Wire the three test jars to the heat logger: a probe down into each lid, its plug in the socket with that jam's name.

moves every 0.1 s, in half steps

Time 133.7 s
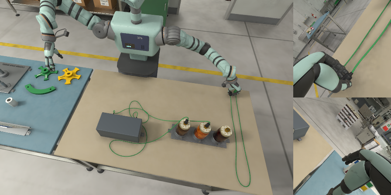C557 R382650406500600500482500402081t513490603i518589604m503590605e367610501 L654719404500600499409501541011t512475605i518452606m503451605e613689486

L482428472478506498500
L473428457468512499500
L466432446460516501500
L464438440455516505500
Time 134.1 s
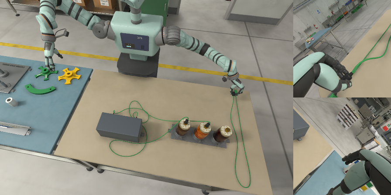C557 R382650406500600500482500402081t513490603i518589604m503590605e367610501 L647704393499596473413512548011t512475605i518452606m504451605e612689485

L464442437454516506500
L463442435454516509500
L463444435457516513500
L465444436457516516500
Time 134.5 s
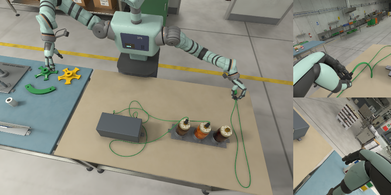C557 R382650406500600500482500402081t513490603i518589604m503590605e367610501 L639691377486581444418522552011t512475605i518452606m504451605e610695479

L463446435457516516500
L462450432460516520500t503484495m500505498
L462452432460516522500
L462450432461516525500
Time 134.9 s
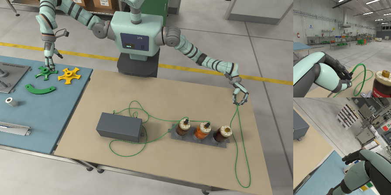C557 R382650406500600500482500402081t513490603i518589604m503590605e367610501 L630680361466557425420525555011t512475605i518452606m503451605e607699469

L462452429463516529500
L463456427467516531500
L461458426468516532500e474510425
L459462425470516533500e467508421
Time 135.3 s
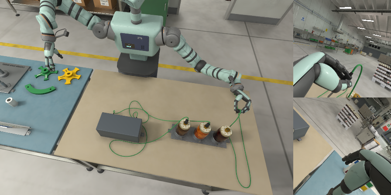C557 R382650406500600500482500402081t513490603i518589604m503590605e367610501 L622671346448531420422521559011t512475605i518452606m503451605e603701453

L458468424472516534500e464504421
L458486427478514531500e460504428
L463508435484510525500
L478520460490504515500
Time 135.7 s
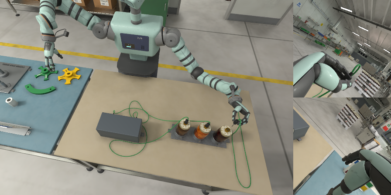C557 R382650406500600500482500402081t513490603i518589604m503590605e367610501 L612668328435502424424513564011t512475605i518452606m503451605e594702437

L490522486496502507500
L498514499
L501502503
hold
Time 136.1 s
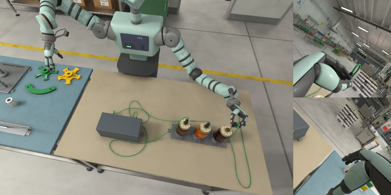C557 R382650406500600500482500402081t513490603i518589604m503590605e367610501 L611671327435500424425512565011t512475605i518452606m503451605e591704436

hold
L499498502502500501500
L503500502506500509500
L505502503509500515500
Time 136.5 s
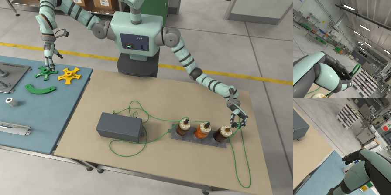C557 R382650406500600500482500402081t513490603i518589604m503590605e367610501 L612672327435499424424507565011t512475605i518452606m503451605e592703436

L503504502506500513500
L501506503
L501508503
L499508502
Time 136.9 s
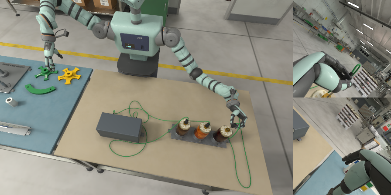C557 R382650406500600500482500402081t513490603i518589604m503590605e367610501 L612674327435498424424503565011t512475605i518452606m503451605e592703437

L499506502
L501506503
L501506503
L499506502
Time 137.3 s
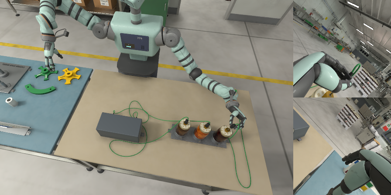C557 R382650406500600500482500402081t513490603i518589604m503590605e367610501 L612676327435498424424503565011t512475605i518452606m503451605e592704437

L499506502
L499506502
L500506504
L500506504
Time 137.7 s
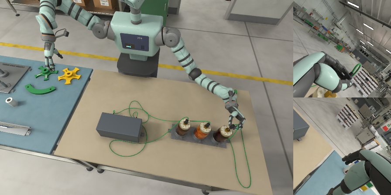C557 R382650406500600500482500402081t513490603i518589604m503590605e367610501 L612678327435498424424503565011t512475605i518452606m503451605e591705437

hold
L500500500
hold
hold
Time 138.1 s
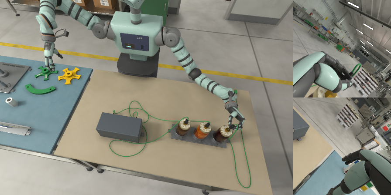C557 R382650406500600500482500402081t513490603i518589604m503590605e367610501 L612678327435498424424503565011t512475605i518452606m503451605e591705437

L499498502502500497500t502488497i499508497m500504498
L499494502504498493500t501496499i500503499m500501499
L499490502510496485500t500501500i500499500m500499500
L499486502513496475500t500501500i500499500
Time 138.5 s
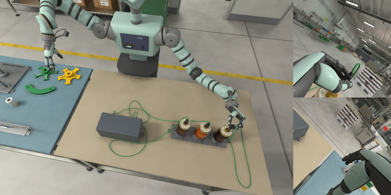C557 R382650406500600500482500402081t513490603i518589604m503590605e367610501 L612678327436505423423505564013t512476605i518451606m503451605e592704438

L499482502518496467500t500501500i500498500m500498500
L494480501524494461500t500502500i500497500m500497500
L494478501528494459500t501504500i500494500m500494500
L496478502530494460500t501503499
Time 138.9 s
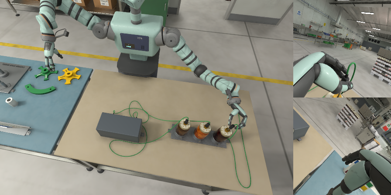C557 R382650406500600500482500402081t513490603i518589604m503590605e367610501 L611675327445536424424516563019t512479605i518447606m503448605e599698438

L496480500532494463500t500500499m500496500e519460481
L496480500534494465500t500498499e516454475
L496484500537494467500t500498500
L494486499538494469500i500500499
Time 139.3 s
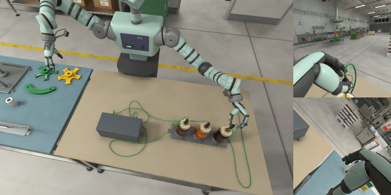C557 R382650406500600500482500402081t513490603i518589604m503590605e367610501 L611673327466570438426520564022t513478604i518444606m503444605e603687433

L494488499540494470500
L496490500540492473500
L496492500542492474500
L495494497545494476500
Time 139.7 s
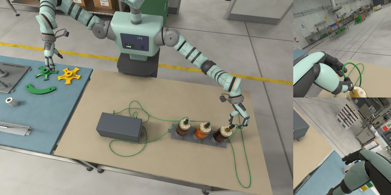C557 R382650406500600500482500402081t513490603i518589604m503590605e367610501 L611673326486592463426515565022t513478604i518444605m503444605e602675425

L495494497545494481500
L495494497544494483500
L495494497542494486500
L497494498535496489500
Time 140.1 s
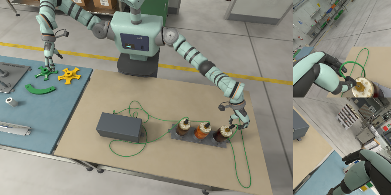C557 R382650406500600500482500402081t513490603i518589604m503590605e367610501 L610673326498600494424502565022t513478604i518444605m503444605e593664412

L497494501520498494500
hold
hold
hold
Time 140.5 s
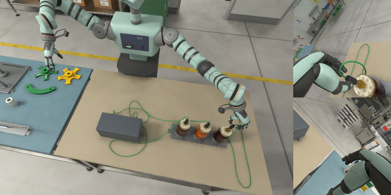C557 R382650406500600500482500402081t513490603i518589604m503590605e367610501 L610672326500600500424500564022t513478604i518444605m503444605e590661409

L499498502500500500500t500498500i500501500m500503500
Lt500496500i500504500m500505500
hold
Lt500496500i500504500m500505500
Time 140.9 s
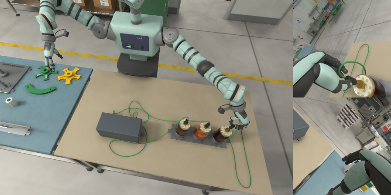C557 R382650406500600500482500402081t513490603i518589604m503590605e367610501 L610673326500600500424500565015t513475604i518447605m503448605e590661408

Lt500497500i500504500m500505500
Lt500497500i500504500m500505500
Lt500497500i500504500m500505500
Lt500496500i500504500m500505500
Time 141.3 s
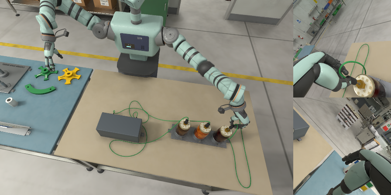C557 R382650406500600500482500402081t513490603i518589604m503590605e367610501 L610673326500600500424500565006t513471604i518452605m503454605e590661408

Li500504500m500505500
Lt500496500i500505500m501500500
Lt500501500i500505500
Lt500495499i500502499m500504499
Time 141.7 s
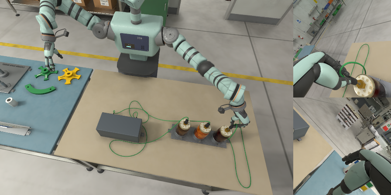C557 R382650406500600500482500402081t513490603i518589604m503590605e367610501 L610672326500600500424500564002t513470605i518457606m504455606e590661408

Lt500492497i499503498m500506498
hold
hold
Lt500493498
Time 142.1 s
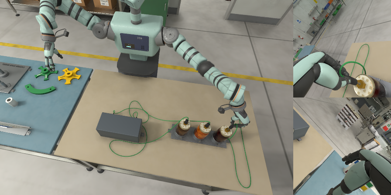C557 R382650406500600500482500402081t513490603i518589604m503590605e367610501 L610672326500600500424500565000t514469604i517458604m503456606e590661408

L501500503
hold
L499502502t500493498i500502499
L499510502t500492498i500503499
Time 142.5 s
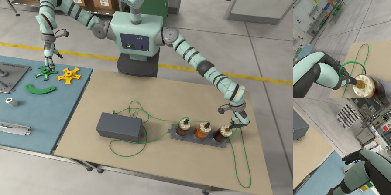C557 R382650406500600500482500402081t513490603i518589604m503590605e367610501 L610673326500600500424500565000t514467604i517458604m503457605e590661408

L500520504t500491497i500504499m500504498
L501522503
L502526501t500490496i500505498m501505498
L502530501t500489496
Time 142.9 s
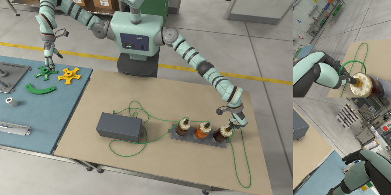C557 R382650406500600500482500402081t513490603i518589604m503590605e367610501 L610677326500600500424500564000t515466604i518459604m503458604e590664409

L502530501i499505498
L502522501i499505498
L500516500t499489496
hold
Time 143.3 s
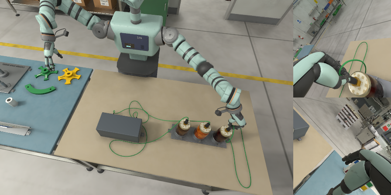C557 R381650406500600500482500402081t513490603i518589604m503590605e367610501 L610679327501600500424501564000t515466604i517458604m504458604e591665410

hold
L503500499t499490496
L502482501t499496498i500499499m500498500
L502452501t498510500i500487501m499487501
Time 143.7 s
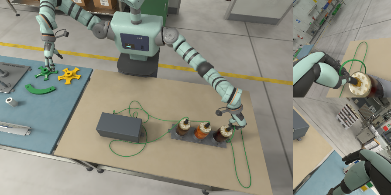C557 R382650406500600500482500402081t513490603i518589604m503590605e367610501 L610679326500600501424500565000t515466604i517458604m504458605e590665409

L504428509498498499500t497519501i501479501m500482501
L518442539501494498500t498521501i500478501m500480500
L536468567502490497500t499513501i500484500m500487500
L549498580505488496500i500494500
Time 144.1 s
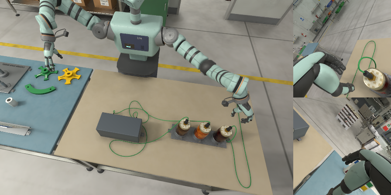C557 R382650406500600500482500402081t513490603i518589604m503590605e367610501 L616668336502600501420501560037t513485605i518434605m504437605e594662412

L555520586507486497500i500500501m500498500
L555530586507484497500i500502500
L553532585505484496500e548528567
L553534585507484497500e545520571
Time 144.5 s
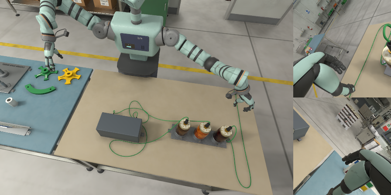C557 R382650406500600500482500402081t513490603i518589604m503590605e367610501 L628675354504600505414501551038t513486605i518436605m504436605e605669426

L552536587507484497500e538522568
L550538586507486497500e530528568
L551540584507486497500
L551542581508484498500
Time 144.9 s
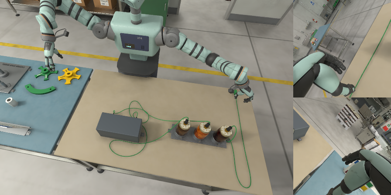C557 R382650406500600500482500402081t513490603i518589604m503590605e367610501 L640684372505599509409501541038t513486605i518436605m504436605e612675442

L551544581507484500500
L551548581506484499500
L551548581507484497500
L548550582508484498500
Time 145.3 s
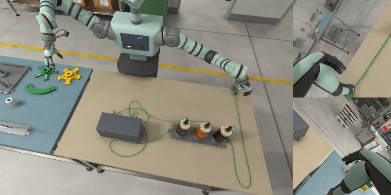C557 R382650406500600500482500402081t513490603i518589604m503590605e367610501 L651694390505599514405500530038t513486605i518436605m504436605e615681456

L546552578508486498500
L544554572507486500500
L540556568506486499500
L535560557504490498500
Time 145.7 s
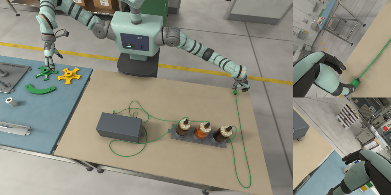C557 R382650406500600500482500402081t513490603i518589604m503590605e367610501 L661707405504598519402500520038t513486605i518436605m504436605e615687468

L526558545503494499500
L518546532503496499500
L511532521
L504514509
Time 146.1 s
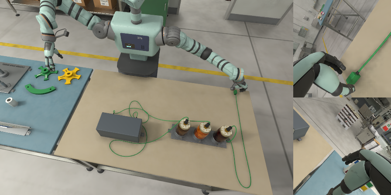C557 R382650406500600500482500402081t513490603i518589604m503590605e367610501 L664717411503598521402499518038t513486605i518436605m504436605e613690474

L500502504
hold
hold
L498512503
L495526504
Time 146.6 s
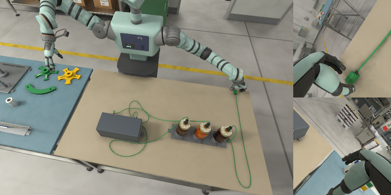C557 R382650406500600500482500402081t513490603i518589604m503590605e367610501 L664718411503598521402500518038t513486605i518436605m504436605e613690475

L488520504
L482508506
L480500506
L481496504
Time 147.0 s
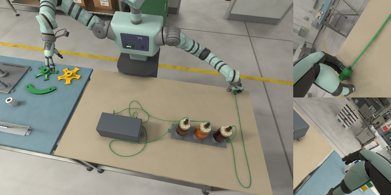C557 R382650406500600500482500402081t513490603i518589604m503590605e367610501 L661722412504598521402500518038t513486605i518436605m504436605e611693476

L488496504
hold
hold
hold
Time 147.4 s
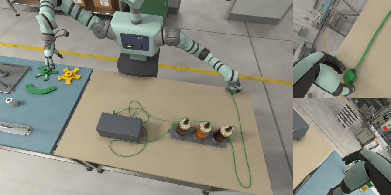C557 R382650406500600500482500402081t513490603i518589604m503590605e367610501 L660722412503598521402500518038t513486605i518436605m504436605e611694477

hold
L503504495499492497500
L506512490499488497500
L505514492500492500500
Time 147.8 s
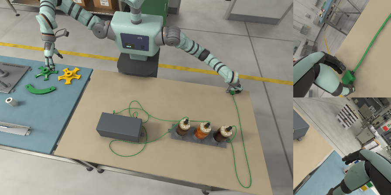C557 R382650406500600500482500402081t513490603i518589604m503590605e367610501 L661724411503598521401501513038t513486605i518436605m504436605e611694474

L502512497
hold
hold
Lt500496500i500503500m500503500
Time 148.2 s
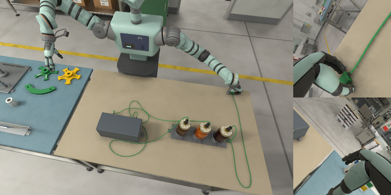C557 R382650406500600500482500402081t513490603i518589604m503590605e367610501 L661726410503598521401501512038t513486605i518436605m504436605e611694473

Lt500494500i500505500m500505500
Lm500505500
Lt500494500i500505500m500505500
Lt500495500i500505500m500505500
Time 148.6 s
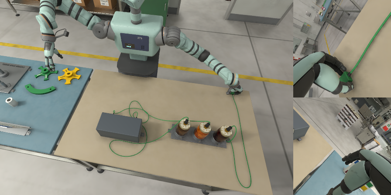C557 R382650406500600500482500402081t513490603i518589604m503590605e367610501 L661726410503598521401501512027t513480605i518439605m504441605e611694473

Lt500495500i500505500m500505500
Lt500500499i500505500m500501500
Li500505500
Lt500493498i500503499m500503499
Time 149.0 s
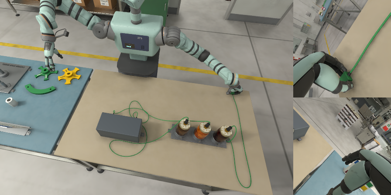C557 R382650406500600500482500402081t513490603i518589604m503590605e367610501 L661726410503598521401501512023t513479605i517443606m504443606e611694473

Lt501482495i500509497m500507497
Lt502473491i500514495m500510497
Lt503472489i500517494m500510496
L499496502
